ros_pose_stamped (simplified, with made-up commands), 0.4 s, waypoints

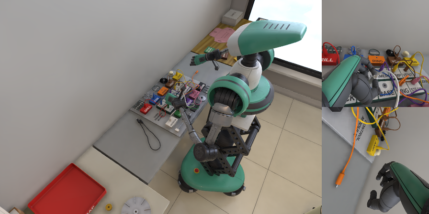R 463 -364 918, 63 -47 -61, 52 85 -11, 17, tips 17 24 106, 17 69 108, 6 43 74, -10 41 66, -21 39 60. L 402 41 898, 9 -76 -64, -99 -12 0, 1, tips 16 -36 105, 19 -57 108, 7 -45 62, -10 -43 56, -22 -42 50. Base. Camera -98 951 1942, 37 -55 -75, -83 -56 0
right_pose: {position: {x: 0.4628, y: -0.3636, z: 0.9181}, orientation: {x: 0.221, y: 0.871, z: -0.167, w: 0.406}}
right_gripper: {position: 0.0173}
right_thumb: {thumb_x: 0.0170, thumb_y: 0.0242, thumb_z: 0.1064}
right_index: {index_x: 0.0169, index_y: 0.0694, index_z: 0.1078}
right_middle: {middle_x: 0.0062, middle_y: 0.0435, middle_z: 0.0743}
right_ring: {ring_x: -0.0098, ring_y: 0.0405, ring_z: 0.0657}
right_little: {little_x: -0.0210, little_y: 0.0393, little_z: 0.0596}
left_pose: {position: {x: 0.4020, y: 0.0410, z: 0.8981}, orientation: {x: 0.678, y: -0.602, z: 0.315, w: 0.282}}
left_gripper: {position: 0.0008}
left_thumb: {thumb_x: 0.0163, thumb_y: -0.0355, thumb_z: 0.1054}
left_index: {index_x: 0.0194, index_y: -0.0575, index_z: 0.1083}
left_middle: {middle_x: 0.0066, middle_y: -0.0451, middle_z: 0.0624}
left_ring: {ring_x: -0.0098, ring_y: -0.0430, ring_z: 0.0556}
left_little: {little_x: -0.0220, little_y: -0.0424, little_z: 0.0503}
base: {forward: 0.0000, left: 0.0000, turn_left: 0.000}

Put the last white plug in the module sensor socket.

right_pose: {position: {x: 0.4451, y: -0.3736, z: 0.9065}, orientation: {x: 0.354, y: 0.865, z: -0.159, w: 0.317}}
right_thumb: {thumb_x: 0.0169, thumb_y: 0.0241, thumb_z: 0.1064}
right_index: {index_x: 0.0166, index_y: 0.0694, index_z: 0.1081}
right_middle: {middle_x: 0.0062, middle_y: 0.0435, middle_z: 0.0745}
right_little: {little_x: -0.0207, little_y: 0.0393, little_z: 0.0598}
left_pose: {position: {x: 0.4021, y: 0.0410, z: 0.8980}, orientation: {x: 0.678, y: -0.601, z: 0.316, w: 0.282}}
left_gripper: {position: 0.0004}
left_thumb: {thumb_x: 0.0188, thumb_y: -0.0446, thumb_z: 0.1014}
left_index: {index_x: 0.0203, index_y: -0.0476, index_z: 0.1024}
left_middle: {middle_x: 0.0066, middle_y: -0.0451, middle_z: 0.0623}
left_ring: {ring_x: -0.0099, ring_y: -0.0423, ring_z: 0.0559}
left_little: {little_x: -0.0217, little_y: -0.0424, little_z: 0.0502}
